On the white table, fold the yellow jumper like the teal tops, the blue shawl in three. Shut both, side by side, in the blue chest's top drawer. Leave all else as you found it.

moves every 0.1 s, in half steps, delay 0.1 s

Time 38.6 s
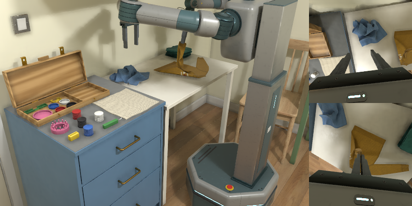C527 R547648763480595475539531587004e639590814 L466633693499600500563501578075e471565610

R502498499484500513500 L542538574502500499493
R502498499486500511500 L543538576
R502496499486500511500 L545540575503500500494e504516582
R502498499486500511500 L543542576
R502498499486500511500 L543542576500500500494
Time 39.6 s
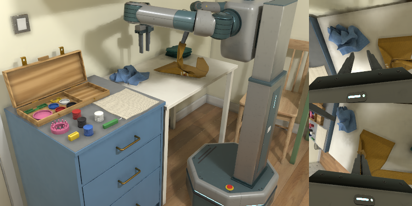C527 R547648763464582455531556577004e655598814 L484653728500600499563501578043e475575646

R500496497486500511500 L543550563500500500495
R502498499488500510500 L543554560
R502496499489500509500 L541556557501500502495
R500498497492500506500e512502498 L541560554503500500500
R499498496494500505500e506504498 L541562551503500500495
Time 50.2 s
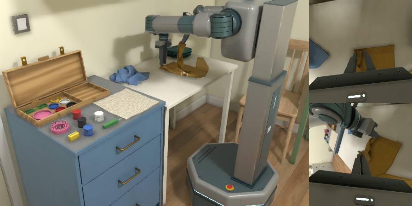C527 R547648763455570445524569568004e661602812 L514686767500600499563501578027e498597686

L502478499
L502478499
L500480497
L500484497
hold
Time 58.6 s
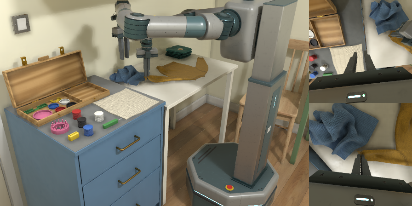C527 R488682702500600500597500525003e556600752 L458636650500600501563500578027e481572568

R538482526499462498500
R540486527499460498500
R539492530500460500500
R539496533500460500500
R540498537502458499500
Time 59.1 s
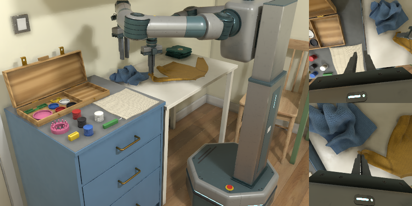C527 R496679707499600500585501553003e562598763 L458636650500600501563500578027e481572568

R541498539500458497500
R541498539499458498500
R543498540500460500500
R543498540500460500500
R543498540500460500500
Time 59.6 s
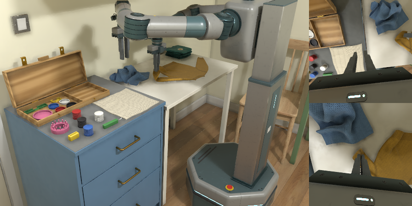C527 R504679716500600500564501577003e568597773 L458636650500600501563500578027e481572568

R544498542500464500500
R544500542500470500500
R544500545500474500500
R544500545500476500500
R544500545502476499500
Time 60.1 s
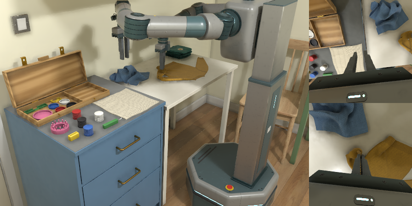C527 R513679726499600499542501591003e577596783 L458636650500600501563500578027e481572568

R544502545502476499500
R544502545500476500500
R544502545500476500500
R545502546499476498500
R545502546499476498500
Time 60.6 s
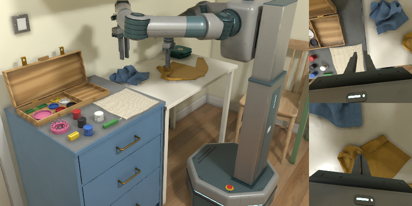C527 R523680736500600500525500597003e587595792 L458636650500600501563500578027e481572568

R545502546500482500500
R544500545500488500500
R544500545502492499500
R542500543502492499500
R544502545500494500500
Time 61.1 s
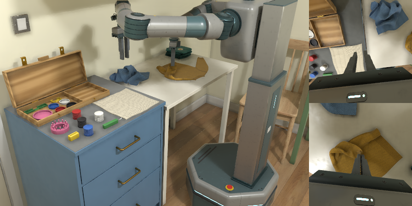C527 R532681746500600500513500599003e597594799 L458636650500600501563500578027e481572567

R544502545500494500500
R544502545500494500500
R545502543500492500500e547490524
R544500545
R542500543500494500500
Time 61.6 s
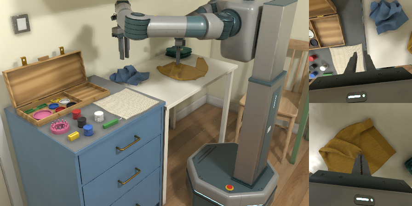C527 R541682756500600500508500600003e609592805 L458636650500600501563500578027e481572567

R537500537
R530500527500496500500
R518500516
hold
hold
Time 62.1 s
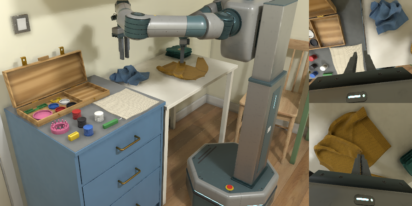C527 R548682763500600500505500600003e616592808 L458636650500600500563500578027e481572567

hold
hold
hold
R509500505
R514500512
R523502520
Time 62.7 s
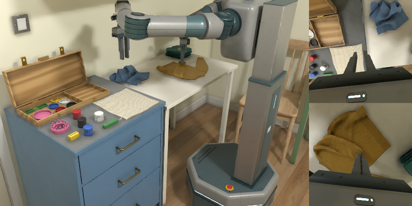C527 R548682763500600500505500600003e617592808 L458636650500600500563500578027e481572567

R530502525
R535502531
R535502531
R535502531
R535504528
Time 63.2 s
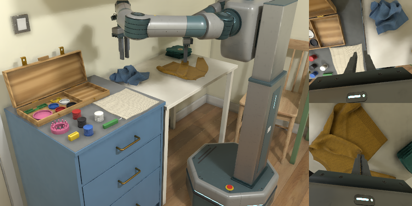C527 R555683770500600500505500600003e626592811 L458636650500600501563500578027e481572567

R530502525502498499500
R523502520
hold
R507500505
hold
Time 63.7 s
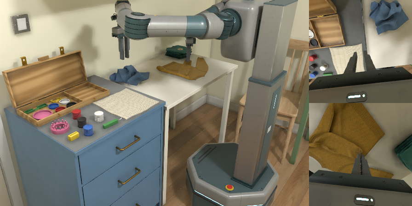C527 R559684774501600500505500600003e631592812 L458636650500600500563500578027e481572567

R503498500
hold
L504498502
R503498500498500501500 L507500515
R503498500495502504500 L512502534
R506498501495502507500 L521506558
R507498502493502508500 L527508576499500498503
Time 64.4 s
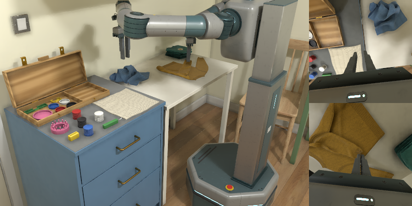C527 R560683774499600498506502600003e633592812 L459637655500600501563500578027e479572572

R508498501491502508500 L531512586
R508498501491502508500 L531512590
R507498499491502508500 L533514589e476492586
R507498499491502508500 L535514588
R507498499491502508500 L533514586
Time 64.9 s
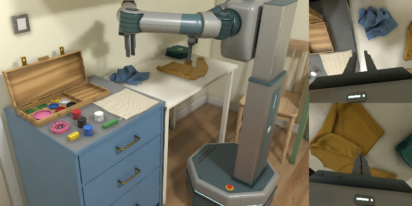C527 R561683774493599492507509599003e640593813 L466640675501600500563500578030e473570590

R507498499491502508500 L533516586
R506498501491502508500 L535518585
R506498501492504506500 L535518585
R506498501492504506500 L536520586
R507498499492504506500 L535520588
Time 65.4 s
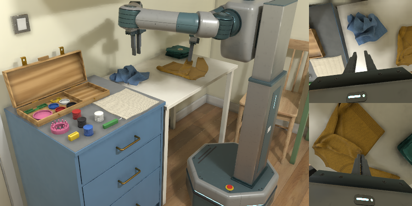C527 R562683774488598485509516598003e647594814 L473645695501600499563500578030e470572610

R506498498492502506500 L535520588e501504594
R504498499492502506500 L535520588
R504498499491502505500 L536522586
R504498499491504505500 L536524586
R507500499492504506500 L535524585501500502500
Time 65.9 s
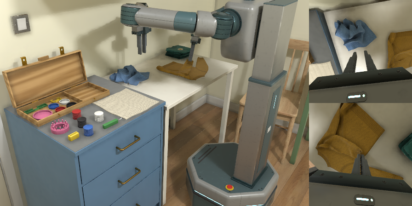C527 R563683774483596479510523597003e652595814 L481650715501600499563500578030e471574631

R507498499492504506500e520500499 L536526584
R506498498492502506500 L540528581
R503498497492502506500 L540528578
R504498499492502506500 L540530575e528518586
R506498498491504505500 L542532571
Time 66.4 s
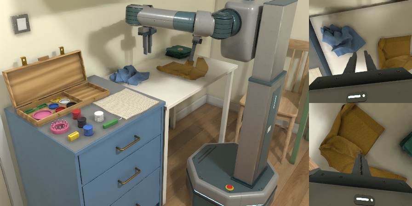C527 R564683775478594474511529595003e657595814 L489657733500600499563500578030e476578650

R506498498491504505500 L545536569
R506498498491504505500 L546538563
R505498496492502506500 L546544560
R505496496492502506500 L546550558
R505498496491504505500 L546558558
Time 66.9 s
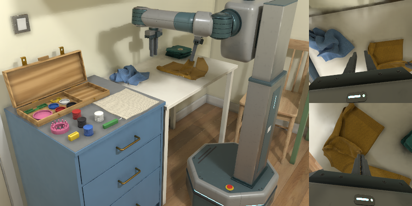C527 R565683774474591469512535593003e662597813 L499666749500600499563500578030e483584666

R505498496491504505500 L545560553e541540564
L538552544e537534552
R502498496495502504500 L528540531e529526539
L515524516
hold
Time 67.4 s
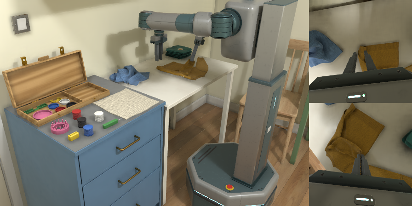C527 R566684774471589465513540591003e665597813 L507678758500600499563500578030e490591677

R500496497
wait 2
R502498499
hold
R500498497
L499498496
R499498496
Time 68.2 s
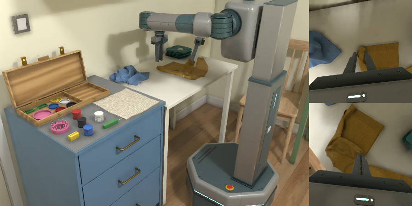C527 R566683774470589465513540591003e666597813 L507678758500600500563500578030e490591677

L499498496
hold
hold
L500510497
L499522498500500500497
L499532498
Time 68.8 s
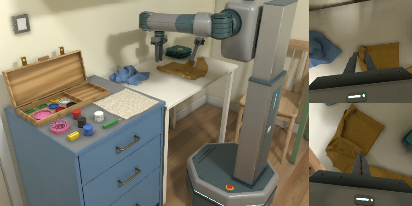C527 R566683774470589465513540591003e665597813 L507680758500600500563500578028e490592677

L497532500
L496534498
L497530497
L497520497
hold
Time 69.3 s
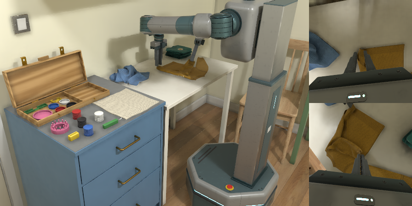C527 R566683774471589465513540591003e665597813 L506686758500600499563500578027e491596677

hold
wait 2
L500502497
L500508497
L502512499
L502512499
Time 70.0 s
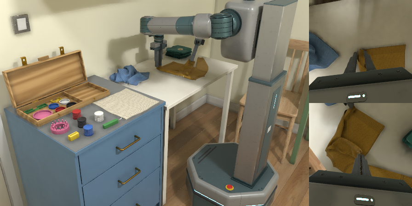C527 R566683774470589465513540591003e665597813 L506688758500600500563500578027e492598677

L500510497
L500510497
L500512497
L500512497
L500512497
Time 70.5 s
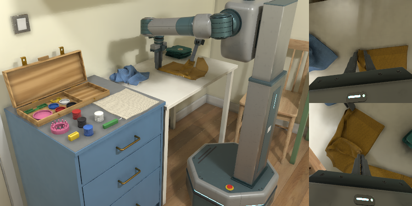C527 R566683774470589465513540591003e665597813 L506691758500600500563500578027e492600678

L500512497
L500514497501500502497
L500498497500500500500
hold
hold
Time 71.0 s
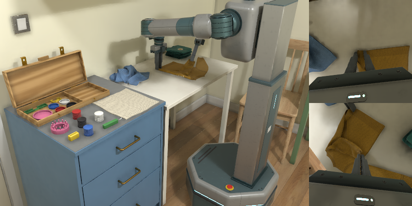C527 R566683774470589465513540591003e665597813 L506692759500600500563500578024e492601677

hold
hold
hold
L500500497501500502503
hold
L500502497500500500496
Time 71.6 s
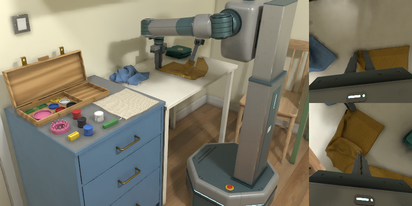C527 R566683774470589465513540591003e665597813 L506692758500600500563500578027e492601677

L500502497500500500500
L502502499500500500493
L502504499
L502504499500500500496
hold
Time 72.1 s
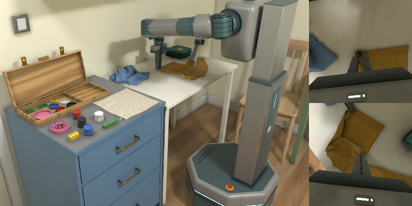C527 R566683774470589465513540591003e665597813 L506693759500600500563500578011e492601678

L502502499500500500497
L502504499
L503504500500500500495
hold
hold
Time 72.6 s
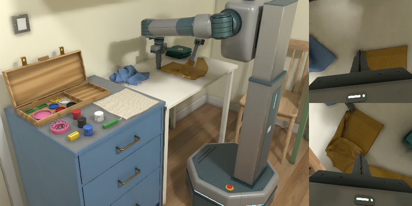C527 R566683774470589465513540591003e665597813 L506693759500600500563500578003e493601678

L503502500
hold
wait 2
L500498497
L499492496
L497486493
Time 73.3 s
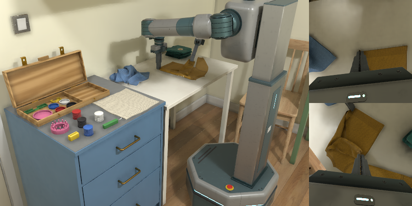C527 R566683774470589465513540591003e665597813 L506692759500600500563500578003e493601678

L494482489
L489486483498500501500
L485492481
L489492486497500505500
L498488494493500511500
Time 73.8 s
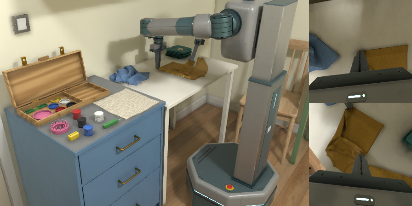C527 R566683774470589465513540591003e665597813 L504690757499600500563501578003e491599676

L508486504491500518500
L513488510488500520500
L514490512489500522500
L516492513489500522500
L516496513489500522500
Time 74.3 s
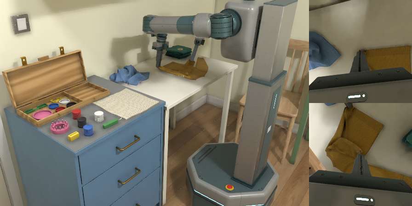C527 R566683774470589465513540591003e665597813 L506688759486599492562515577003e498596685

L517496515489500522500
L516498513488500523500
L517500515488500523500
L516504513489500522500
L516508513489500522500
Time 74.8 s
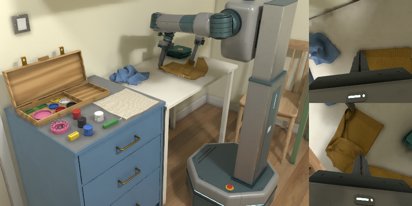C527 R566683774471589465513540591003e665597813 L509688762470594483558532575003e510597697

L513508510491500518500
L511508507493502513500
L505502503
Le516500510
hold
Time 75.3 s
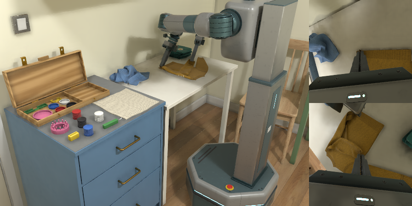C527 R566683774470589465513540591003e665597813 L512690765460589478555542572003e518599702

L500498497
hold
hold
hold
L500496497501498502510
L499496498501498502514
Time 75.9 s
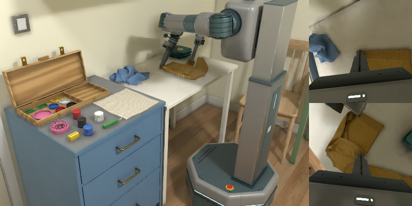C527 R566683774470589465513540591003e665597813 L512690765460589478555542572003e518598703

L501494502
L505494503
L510494510
L513494513
L515494516
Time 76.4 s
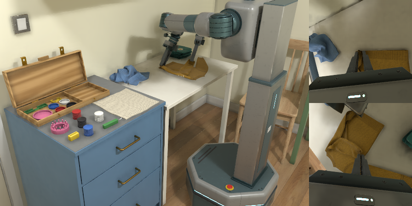C527 R566683774471589465513540591003e665597813 L513689767460589478554542573017e521598704

L517494515
L517492515
L516488513
L513486510502500499500
L508484507502500496503
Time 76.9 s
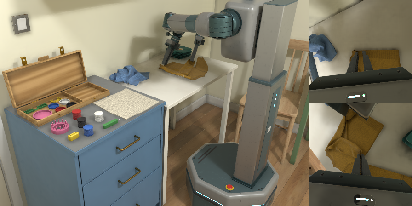C527 R566683774470589465513540591003e665597813 L516688770460589478554542573017e525599706

L505482503503500495500
L503480500505500493500
L504476499507500492500
L503474497505500491500
L503478497504500492500
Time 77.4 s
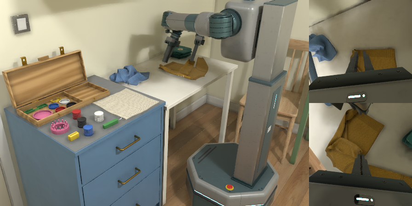C527 R566683774470589465513541591003e665597813 L517683771465592481556537574020e521595705

L500482497
L500488497502500496500
hold
hold
hold
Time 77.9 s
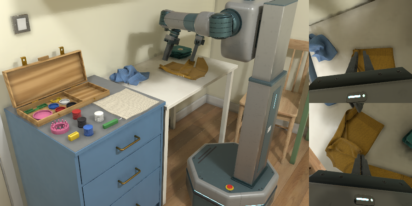C527 R566683774470589465513540591003e665597813 L517681771468593482557534575020e519594704

L495484484503500497500e480482488
L488468469507500492503
L476448448510500484500
L468434431515500477500
L463430422517500476500
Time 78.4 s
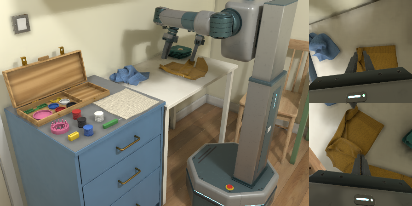C527 R566683774470589464513541590003e665597813 L514674764475596488560525576023e505587693

L462432418517500476503
Re497504500 L464440414514500479500e409470386
L463446412509500482500e424474392
L463452409504500486500e438472401
L460456409e449478408
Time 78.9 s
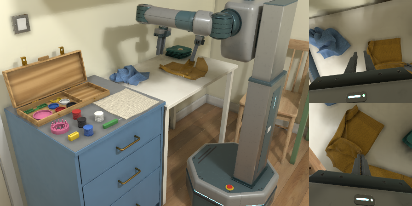C527 R566684774471589465513540591003e665598813 L505661745489599498562508578026e484579668

L462458408501500494500e456478410
L460458406499500496500
L461462403501500494500
L461464400
L461466400499500496500
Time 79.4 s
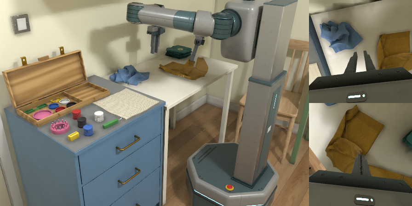C527 R566683774470589464513541590003e666598813 L496652725493600499563505578026e474575645

L461466400499500496500
L461470398498500494500e482484394
L462472395501500494500
L460476393501500494500
L460480393
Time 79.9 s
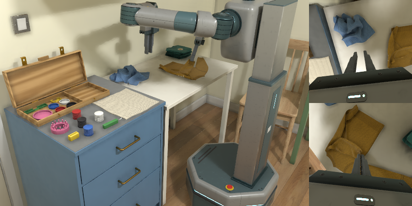C527 R566683774470589464513541590003e666598813 L487646702496600500563502578026e470572619

L459484392499498496500
L460488393499498496500
L466492407499500496500
L475494428e509500426
L488496456
